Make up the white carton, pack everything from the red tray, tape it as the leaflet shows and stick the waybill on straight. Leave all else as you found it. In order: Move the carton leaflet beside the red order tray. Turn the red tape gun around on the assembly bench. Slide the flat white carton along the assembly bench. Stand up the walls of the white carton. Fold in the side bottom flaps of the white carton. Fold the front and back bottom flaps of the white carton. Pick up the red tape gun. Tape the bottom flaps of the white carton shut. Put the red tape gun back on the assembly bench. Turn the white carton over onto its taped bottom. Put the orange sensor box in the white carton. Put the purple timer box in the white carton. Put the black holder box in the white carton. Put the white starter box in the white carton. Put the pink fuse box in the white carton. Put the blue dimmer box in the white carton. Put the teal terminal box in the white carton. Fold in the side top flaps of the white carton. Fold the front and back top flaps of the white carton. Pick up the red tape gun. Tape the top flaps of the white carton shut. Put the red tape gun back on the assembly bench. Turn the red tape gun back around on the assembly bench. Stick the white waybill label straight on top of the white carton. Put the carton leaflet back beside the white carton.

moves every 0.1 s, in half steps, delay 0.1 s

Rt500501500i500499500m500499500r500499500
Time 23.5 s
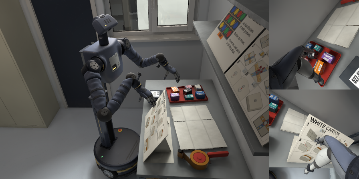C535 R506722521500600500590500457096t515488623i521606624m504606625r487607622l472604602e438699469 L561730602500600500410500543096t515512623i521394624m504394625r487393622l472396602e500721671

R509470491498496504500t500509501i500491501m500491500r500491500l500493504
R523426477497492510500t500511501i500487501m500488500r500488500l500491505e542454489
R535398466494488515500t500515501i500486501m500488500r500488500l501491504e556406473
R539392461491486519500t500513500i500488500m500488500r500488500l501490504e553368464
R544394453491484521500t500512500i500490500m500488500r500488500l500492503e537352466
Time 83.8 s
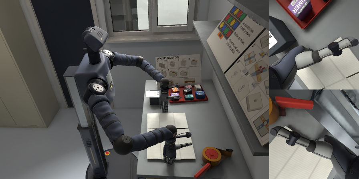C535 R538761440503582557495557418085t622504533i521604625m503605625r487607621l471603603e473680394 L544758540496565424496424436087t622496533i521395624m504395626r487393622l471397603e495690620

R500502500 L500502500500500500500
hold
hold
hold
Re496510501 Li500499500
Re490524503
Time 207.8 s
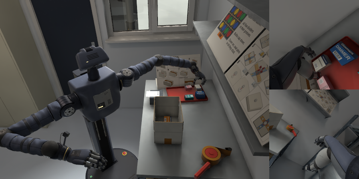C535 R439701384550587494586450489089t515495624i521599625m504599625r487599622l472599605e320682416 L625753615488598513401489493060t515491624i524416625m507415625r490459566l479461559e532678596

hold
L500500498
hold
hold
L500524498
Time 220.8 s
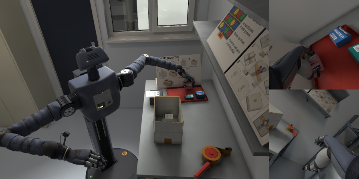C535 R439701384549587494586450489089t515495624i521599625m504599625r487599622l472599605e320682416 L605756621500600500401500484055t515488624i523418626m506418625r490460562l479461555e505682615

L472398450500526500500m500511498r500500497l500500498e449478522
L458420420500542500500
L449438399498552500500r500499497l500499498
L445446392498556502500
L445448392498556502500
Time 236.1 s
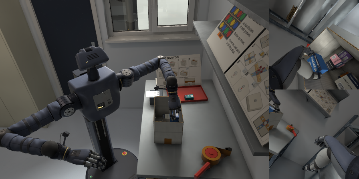C535 R439701384549587494586450489089t515495624i521599625m504599625r487599622l472599605e320682416 L547730486516599499513499599064t516495624i524415625m507415625r490458556l478458551e537678589

L498586500
L498562502t500479499i500509500r500499500
L500542502
L500530502500500498500
L500516500
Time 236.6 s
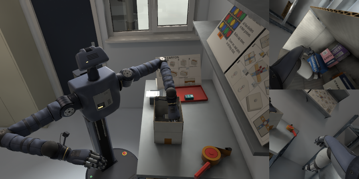C535 R439701384549587494586450489089t515495624i521599625m504599625r487599622l472599605e320682416 L547748487516599498513500599064t515494624i524415625m507415625r490457556l478458551e539680588

hold
L500502500
hold
Lt500484500i499507500m499508499
Lt500495500i500502500m500503500
L500500500t500501500i500499500m500499500
L502498500t500502500i500498500m500498500
L500492500t500503500i500497500m500497500
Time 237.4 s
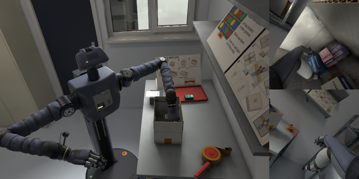C535 R438701384550587494586450489089t515495624i521599625m504599625r487599622l472599605e320682416 L547749486516599499513499599068t515497624i524414625m507414625r490457556l478458551e539680587

L499470504t500503500i500496500m500496500
L495440507t500509500i500489500m500489500r500502503l501502503
L489408521t500506500r500503504l501503504
L484388532r500502506l500501504
L487376526l500501502
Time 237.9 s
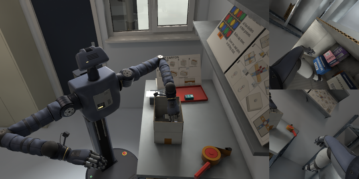C535 R439701384549587494586450489089t515495624i521599625m504599625r487599622l472599605e320682416 L545731490517599498513499599087t515505624i524403626m506403625r490460560l479460555e534676594

L494374517500498502500l500500502
L511392528499484504500r500500502
L528418546497466506500r500500502l500500502
L542452568495452505500r500500502e445488551
L548482583493442507500r500500502l500500502e430490558
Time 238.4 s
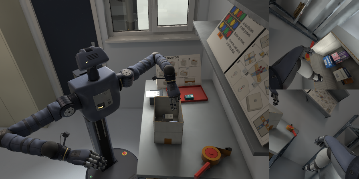C535 R439701384550587494586450489089t515495624i521599625m504599625r487599622l472599605e320682416 L551706503514599500486502599087t515505624i524402626m506402625r490460564l478460557e525673602

L549498587493438507500r500500502
L552500585495438507500
L552500583495440507500l501500501
L552500583495440507500
L552500585495438505500l501501501
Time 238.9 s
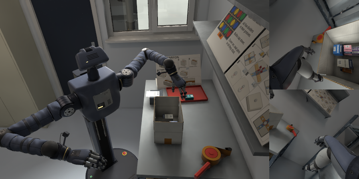C535 R438701384550587494586450489089t515495624i521599625m504599625r487599622l472599605e320682416 L563706524507600499439505579087t515505624i524402626m506402625r490460566l479460559e507669613

L551502587495438505500e455492520
L554512594493440505500
L558524598495444505500
L558544598497452506500
L558560596498462504500
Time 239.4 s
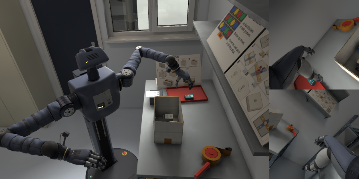C535 R438701384550587494586450489089t515495624i521599625m504599625r487599622l472599605e320682416 L579713551502600496406503534087t515505624i524402626m506402625r490460566l479461560e497666617

L556570596498468504500
L554574594498472502500e498514504
L554574594498474502500
L555574592498474502500
L552580585498474502500
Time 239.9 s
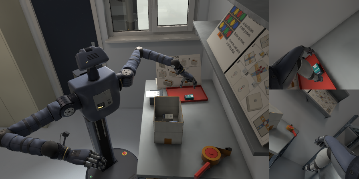C535 R438701384550587494586450489089t515495624i521599625m504599625r487599622l472599605e320682416 L593733576500600493400501508087t515505624i524402626m506402625r490460566l479461560e498668617

L545586572498478502500
L528596546500486500500e532524490
L514596520e530522490
L504562502e521516493
hold
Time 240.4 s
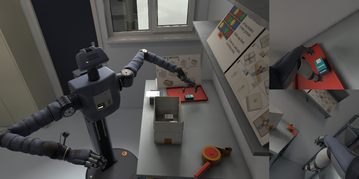C535 R439701384549587494586450489089t515495624i521599625m504599625r487599622l472599605e320682416 L599753585500600493400500500087t515505624i524402626m506402625r490460566l479461560e505673615

hold
hold
L500500500
hold
L500514500
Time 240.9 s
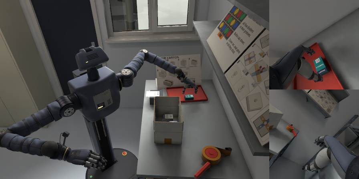C535 R439701384549587494586450489089t515495624i521599625m504599625r487599622l472599605e320682416 L599753585500600493400500500087t515505624i524402626m506402625r490460566l479461560e505673615

L498536498
L499550496
L500550498
L500536500
L500516500
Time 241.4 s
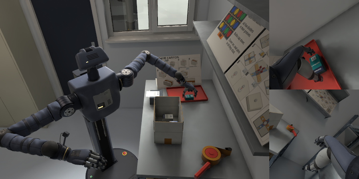C535 R439701384549587494586450489089t515495624i521599625m504599625r487599622l472599605e320682416 L598764584500600493400500500087t515505624i524402626m506402625r490460566l479461560e509675613

hold
hold
hold
L500500500t500495500i500505500m500505500
hold
Lt500495500m500505500
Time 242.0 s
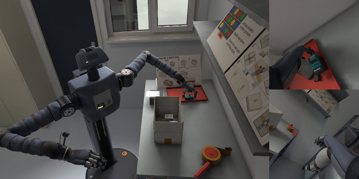C535 R439701384549587494586450489089t515495624i521599625m504599625r487599622l472599605e320682416 L598764584500600493400500500080t515501624i524406626m506406625r490460566l479461560e509675613

Lt500495500i500504500m500505500
Lt500495500i500504500m500505500
Lt500495500i500504500m500505500
Lt500495500i500504500m500505500
Lt500495500i500504500m500505500
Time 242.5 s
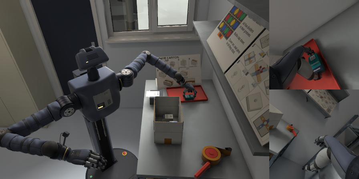C535 R439701384549587494586450489089t515495624i521599625m504599625r487599622l472599605e320682416 L598764584500600493400500500067t515495624i524412625m506413625r490460566l479461560e509675613

Lt500501500i500505500m500499500
Lt500496500i500501500m500502500
Lt500487500i499504500m500505499r500500498l500500498
Lt501478499i499507500m500510499r500500497
L500482500t501478499i499509500m500510499l501500497
L500452500t501478498i499511500m500511499r500500497l501499497e483490508
